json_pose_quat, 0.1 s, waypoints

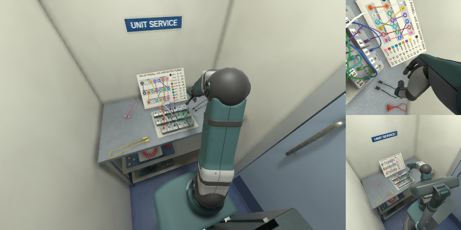R 613 -213 189, 13 -40 -91, 99 9 10, 12, tips 17 28 107, 17 66 108, 6 44 74. Base. Head -19 47. Camera 15 147 740, 65 -22 -73, -32 -95 0
{"arm": {"position": [0.613, -0.213, 0.189], "rotation": [0.190, 0.665, 0.715, -0.104], "gripper": 0.012, "thumb": [0.017, 0.028, 0.107], "index": [0.017, 0.066, 0.108], "middle": [0.006, 0.044, 0.074]}, "base": [0.000, 0.000, 0.000], "head": [-0.327, 0.820]}

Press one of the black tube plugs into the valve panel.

{"arm": {"position": [0.635, -0.263, 0.135], "rotation": [0.244, 0.585, 0.751, -0.185], "index": [0.017, 0.067, 0.108]}, "head": [-0.322, 0.820]}
